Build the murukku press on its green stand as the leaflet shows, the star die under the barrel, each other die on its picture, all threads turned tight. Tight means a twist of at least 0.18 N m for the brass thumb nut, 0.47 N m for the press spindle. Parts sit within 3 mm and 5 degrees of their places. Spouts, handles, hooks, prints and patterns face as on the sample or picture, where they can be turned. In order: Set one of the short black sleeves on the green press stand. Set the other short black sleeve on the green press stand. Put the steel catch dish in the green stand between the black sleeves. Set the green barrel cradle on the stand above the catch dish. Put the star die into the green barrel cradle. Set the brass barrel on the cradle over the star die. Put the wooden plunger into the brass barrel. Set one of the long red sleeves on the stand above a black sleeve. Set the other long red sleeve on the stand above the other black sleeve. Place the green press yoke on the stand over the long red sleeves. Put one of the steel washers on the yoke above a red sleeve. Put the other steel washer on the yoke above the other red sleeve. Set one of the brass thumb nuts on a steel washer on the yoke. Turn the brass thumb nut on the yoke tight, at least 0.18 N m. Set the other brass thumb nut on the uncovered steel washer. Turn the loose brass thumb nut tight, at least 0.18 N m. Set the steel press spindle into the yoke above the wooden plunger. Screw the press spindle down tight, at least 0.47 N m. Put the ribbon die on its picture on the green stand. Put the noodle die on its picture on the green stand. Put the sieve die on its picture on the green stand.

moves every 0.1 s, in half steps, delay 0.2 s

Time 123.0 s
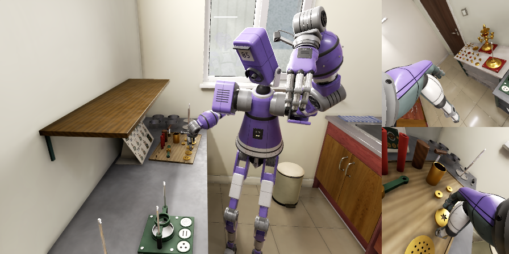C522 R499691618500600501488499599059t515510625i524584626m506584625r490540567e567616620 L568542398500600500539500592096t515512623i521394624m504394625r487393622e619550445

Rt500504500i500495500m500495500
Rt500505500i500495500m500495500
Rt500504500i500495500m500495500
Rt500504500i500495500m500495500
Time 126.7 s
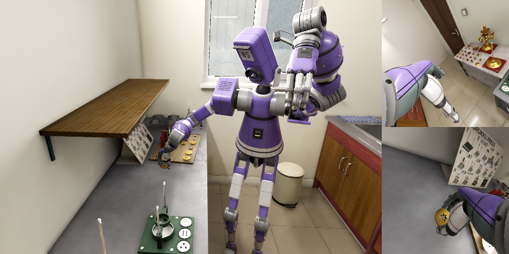C522 R461680531508599490422513561044t515516624i524575625m507575625r490542556e499630590 L568542398500600500539500592096t515512623i521394624m504394625r487393622e619550445

R480488393497478501500e462506417
R485490393497480501500
R486488392498480503500
R488484393499482502500
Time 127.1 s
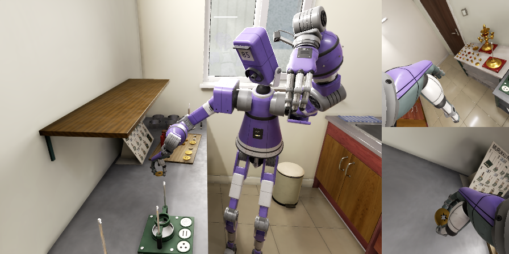C522 R456677504510599490412513545044t517516624i524575625m506574625r490543556e490632571 L568542398500600500539500592096t515512623i521394624m504394625r487393622e619550445

R489480394499484502500
R489474394499486502500
R490466392501486503500
R492464398501488503500
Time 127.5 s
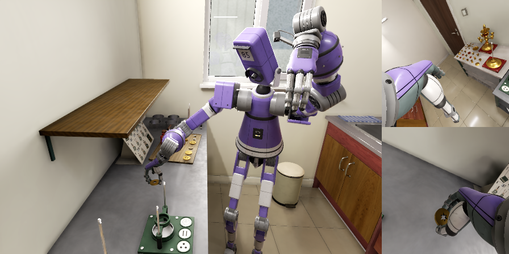C522 R454674484510599492407512535044t517516624i524576625m506574625r490543556e488633549 L568542398500600500539500592096t515512623i521394624m504394625r487393622e619550445

R497460397501488503500
R502460397502488504500t499512498
R510466399502490504500
R523472395501488506500
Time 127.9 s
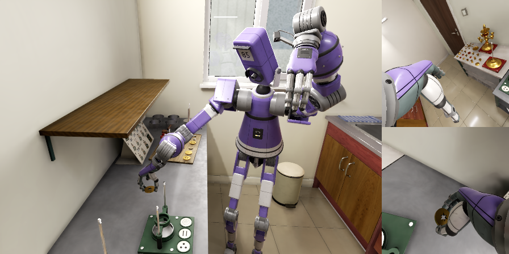C522 R452665459508600495404509526044t517516624i524575625m506574625r490543556e490629527 L568542398500600500539500592096t515512623i521394624m504394625r487393622e619550445

R540486401503486507500e533470416
R556498410503488509500e539476425
R565512421502488511500
R567526437503488509500
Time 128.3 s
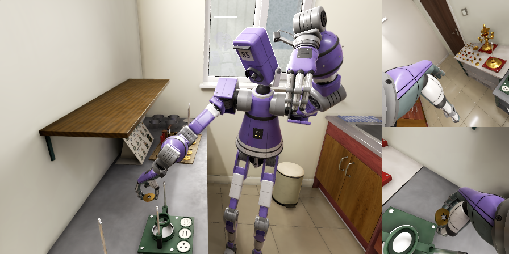C522 R458661440505600498402505518044t516516624i524575625m506575625r490543556e497622508 L568542398500600500539500592096t515512623i521394624m504394625r487393622e619550445

R552530458501492506500
R532526478499496504500
R514514493
R504504498
